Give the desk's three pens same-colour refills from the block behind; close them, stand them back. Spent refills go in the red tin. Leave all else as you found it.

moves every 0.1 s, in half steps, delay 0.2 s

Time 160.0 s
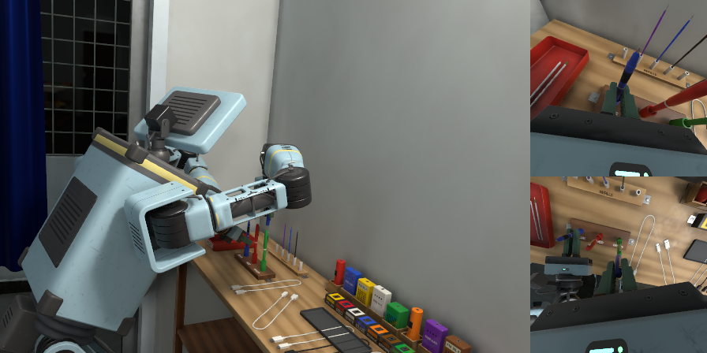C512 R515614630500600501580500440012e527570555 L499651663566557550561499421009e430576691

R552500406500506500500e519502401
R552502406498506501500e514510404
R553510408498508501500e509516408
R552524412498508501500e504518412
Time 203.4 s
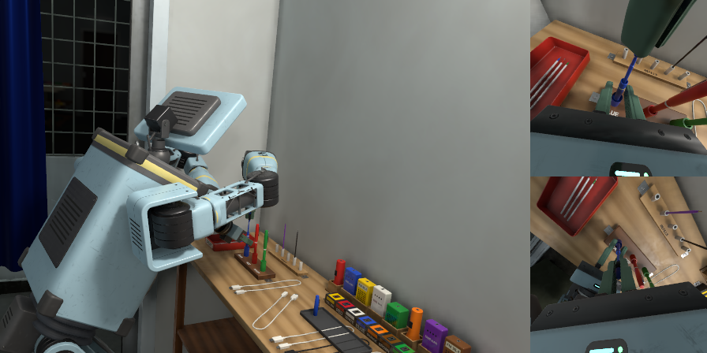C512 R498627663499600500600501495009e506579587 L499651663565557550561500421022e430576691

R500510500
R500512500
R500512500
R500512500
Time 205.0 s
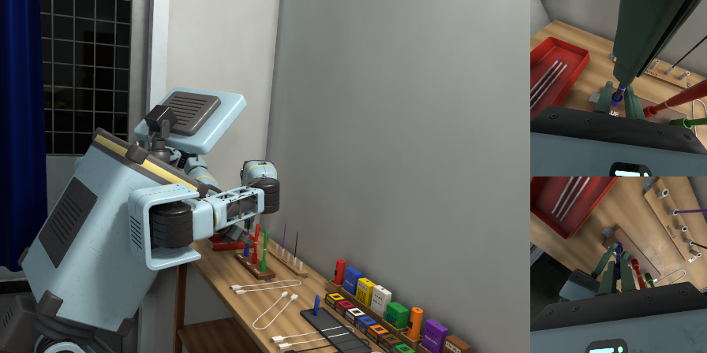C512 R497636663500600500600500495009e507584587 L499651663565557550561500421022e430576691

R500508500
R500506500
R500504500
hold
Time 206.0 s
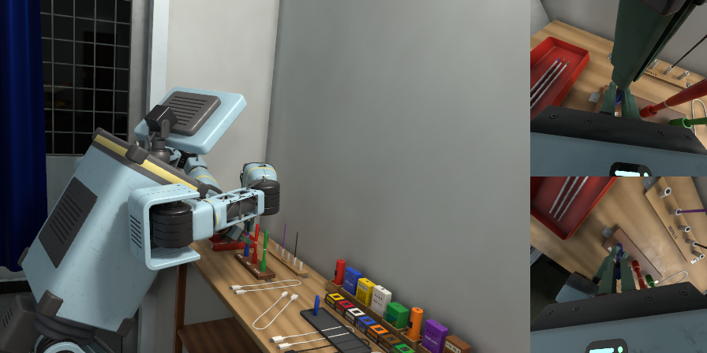C512 R497638663499600500600500495009e507585587 L499651663565557550561500421009e430576691

R500502500500568500500 L499502502
R500502500498598501500
R500502500498608501500
R500502500500608500500
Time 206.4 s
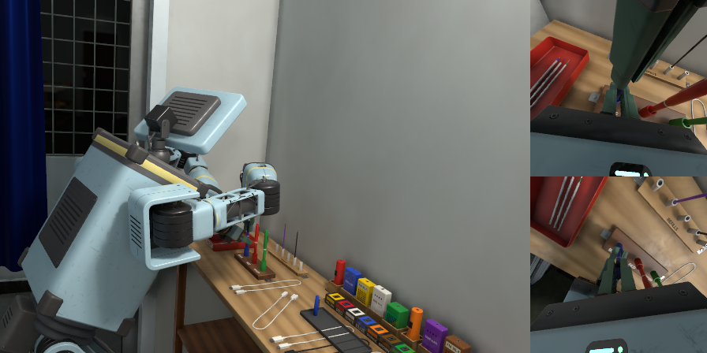C512 R497638663500600500596500472009e507585586 L499651663565557550561500421009e430576691

R500502500500608500500
R500502500498608501500
R500504500498608501500
R500504500500608500500
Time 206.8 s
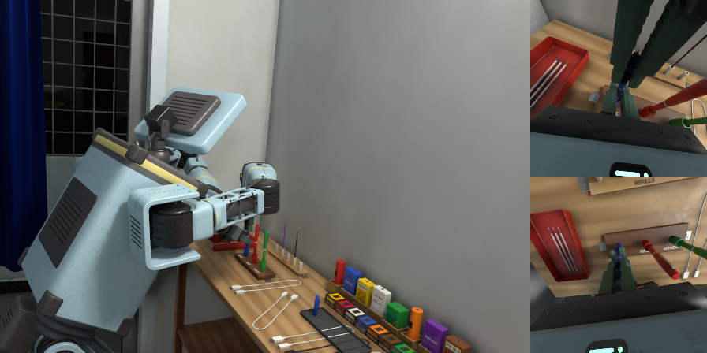C512 R497638663500600500545500411009e507585587 L499651663565557550561500421009e430576691

R502502499500608500500
R502502499498608501500
R500504500498608501500e498488499
R500504500498608501500
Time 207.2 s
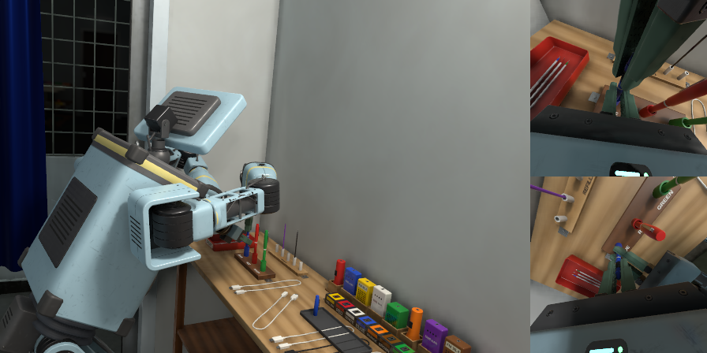C512 R497638663499600500466500406009e507584587 L499651663565557550561500421009e430576691

R500504500498608501500
R500504500498608501500
R500504500498608501500
R500504500498608501500
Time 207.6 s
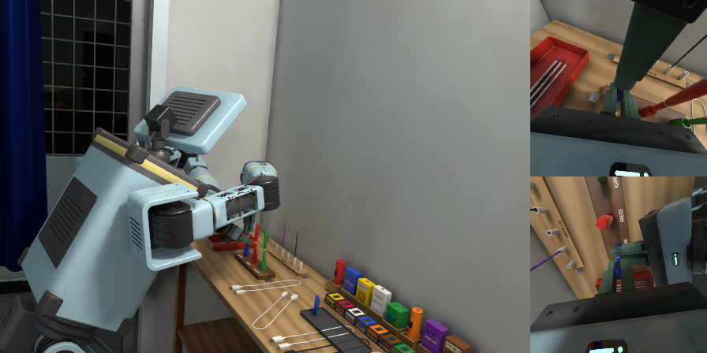C512 R497638663499600500412499452009e507582587 L499651663565557550561500421009e430576691

R500504500498608501500
R500504500498608501500
R500504500500606500500
R500504500500606500500
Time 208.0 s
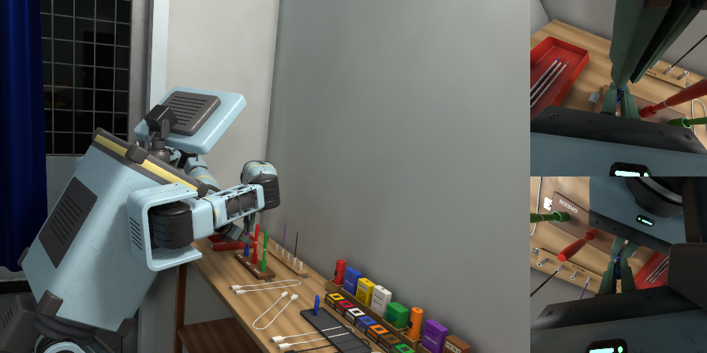C512 R497639663499600500409499541009e507581587 L499651663565557550561500421009e430576691

R500504500498608501500
R500504500498608501500
R500504500498608501500
R500504500498608501500
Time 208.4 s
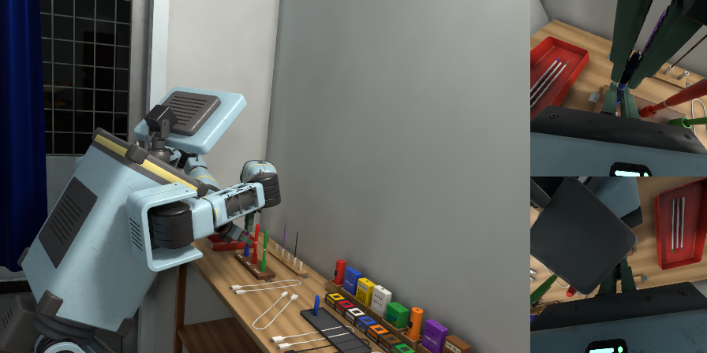C512 R497639663500600500467499595009e507580586 L499651663565557550561500421009e430576691

R500504500500608500500
R500504500500608500500
R500504500499608502500e496486501
R500504500499584502500
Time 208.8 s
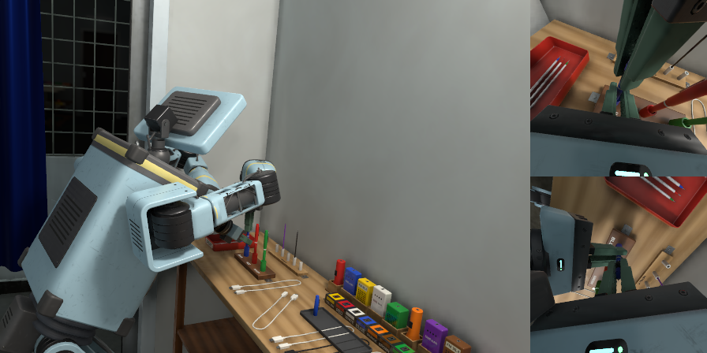C512 R497639663500600500547500588009e506578587 L499651663565557550561499421009e430576691

R500504500500540500500
hold
hold
R500500500500500500500
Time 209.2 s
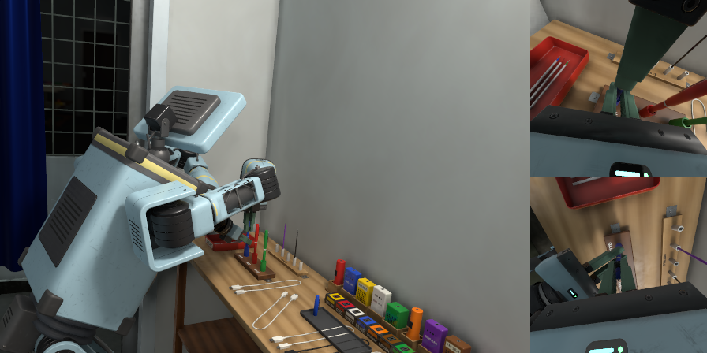C512 R497639663500600500588500548009e505576587 L499651663565557550561500421009e430576691

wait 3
R500500500500500500510
R500500500500500500509
hold
hold
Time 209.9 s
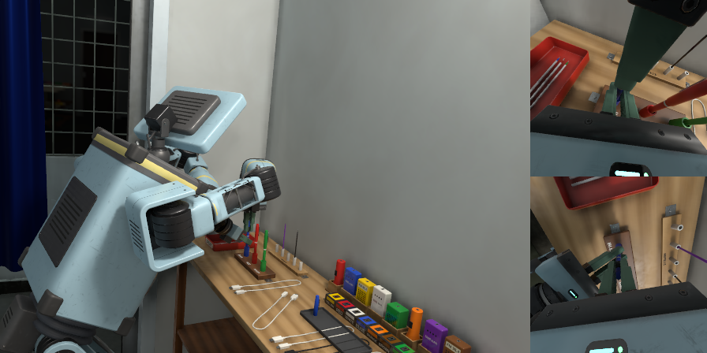C512 R497639663500600500588500547010e505576587 L499651663565557550561500421009e430576691

R501500502500496500500
R501502502500462500500
R498504501500420500500
R500502500500398500500
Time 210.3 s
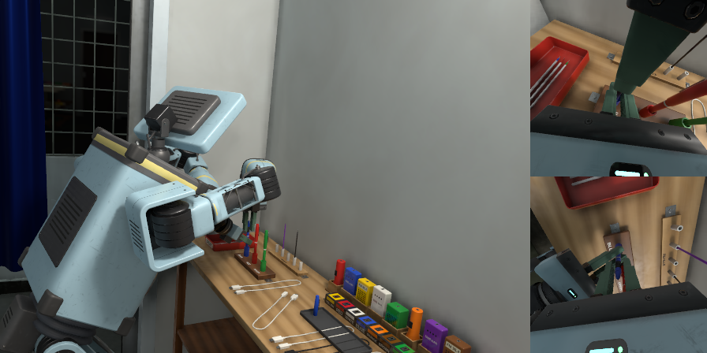C512 R497639663500600500586500551018e505576587 L499651663565557550561499421009e430576691

R500500500500394500500
R500500500500392500500
R498500501500392500500
R500500500502392499500
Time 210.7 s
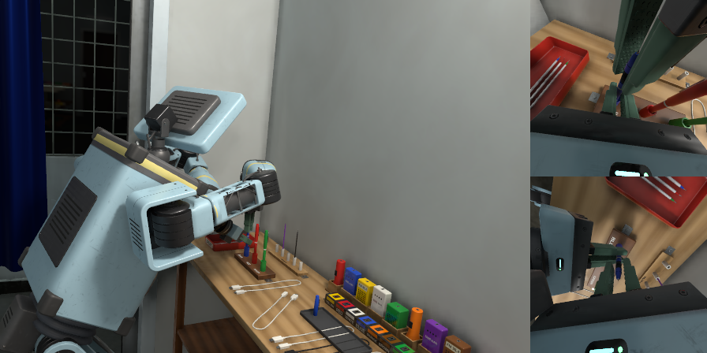C512 R497639663499600500527500596018e506578586 L499651663565557550561499421009e430576691

R500500500502392499500
R500500500499394498500
R499500502500392500500
R499500502500392500500
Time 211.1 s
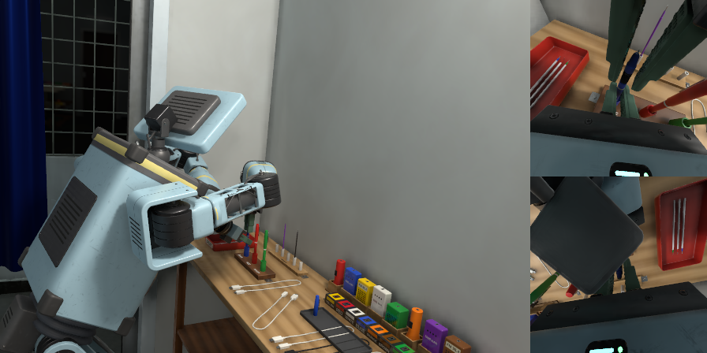C512 R497639662499600500448500585018e507580586 L499651663565557550561499421009e430576691

R500502500502392499500
R500502500502392499500
R500500500500392500500
R500500500500392500500
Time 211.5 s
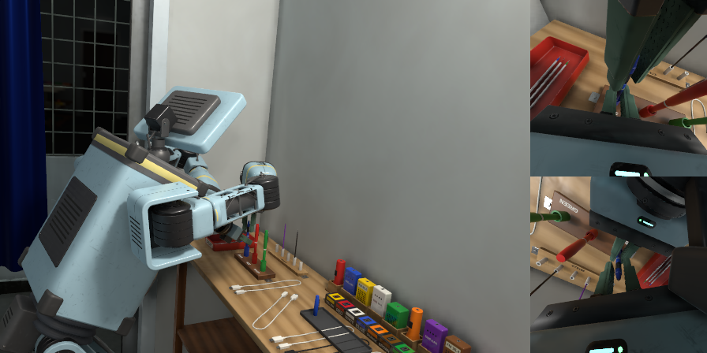C512 R497639663499600500402499520018e507582587 L499651663565557550561499421009e430576691

R500500500500392500500
R500500500500394500500
R499500502502394499500
R501500502502392499500
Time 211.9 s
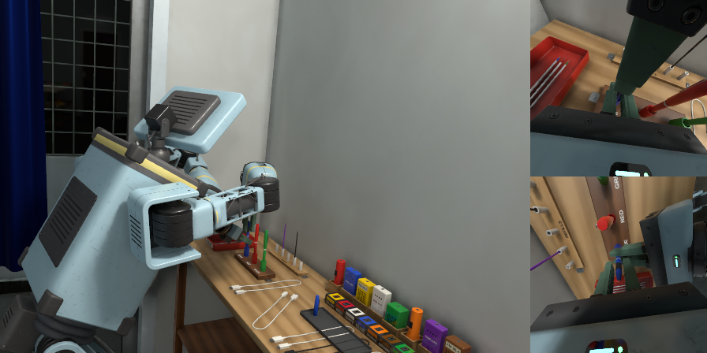C512 R497639663499600499418499442018e507583587 L499651663565557550561499421009e430576691

R500500500500392500500
R500500500500392500500
R500500500500392500500
R500500500500392500500
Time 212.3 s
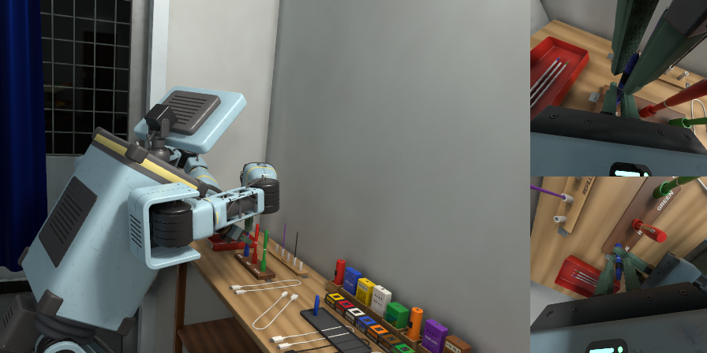C512 R497639663499600500476500403018e507584587 L499651663565557550561499421009e430576691

R500500500500392500500
R500500500502392499500
R501500502502394499500
R501500502500394500500
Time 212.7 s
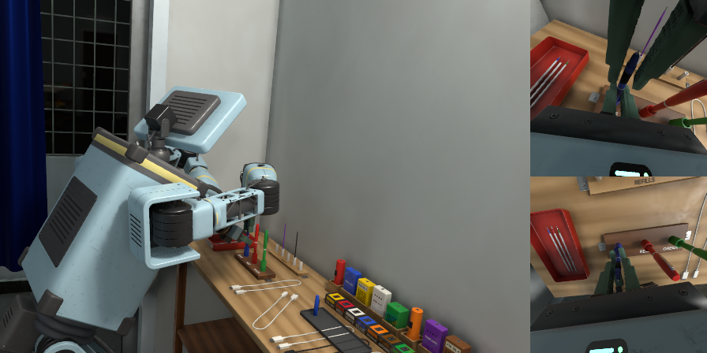C512 R497639663499600499563500422018e507585587 L499651663565557550561499421009e430576691

R498502501499396498500
R498502501500428500500
R500500500500472500500
hold
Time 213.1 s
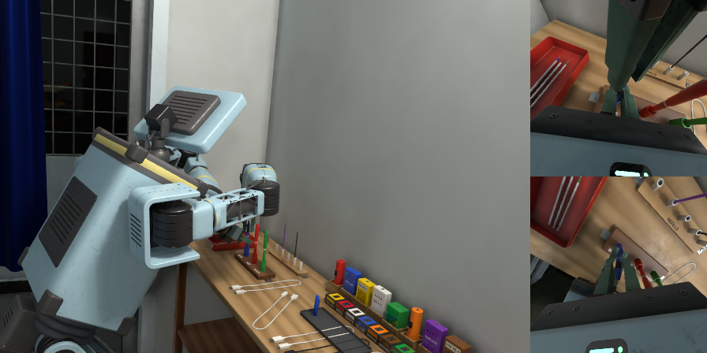C512 R497639663500600500599500488018e507586587 L499651663565557550561499421009e430576691

R500500500500500500500
hold
R500500500500500500482
hold
hold
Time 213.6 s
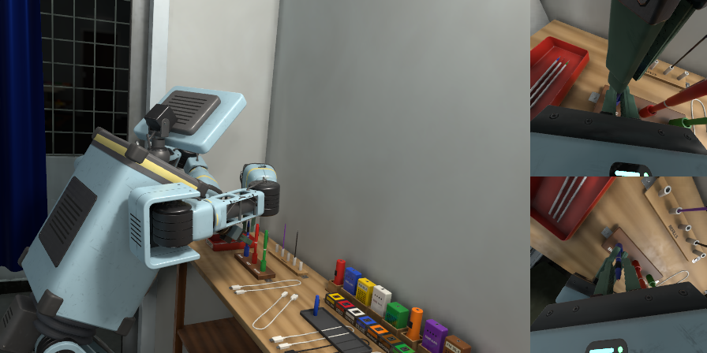C512 R497639663500600500600500494018e507586587 L499651663565557550561499421009e430576691

hold
R501500502500504500500
R501500502500536500500
R501500502500580500500e499492498
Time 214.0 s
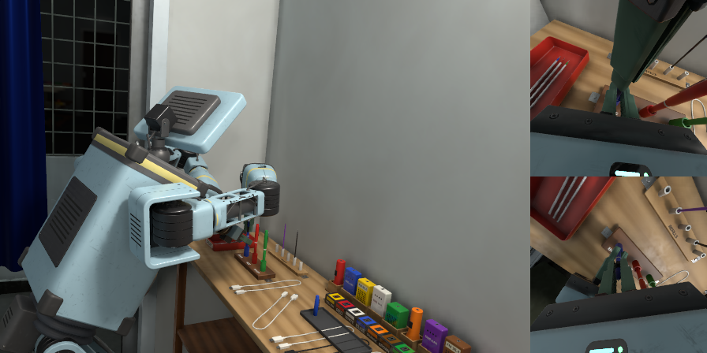C512 R497639663500600500600500494009e507586587 L499651663565557550561499421009e430576691

R500500500500602500500
R500500500500606500500
R500500500500608500500
R501500502500608500500
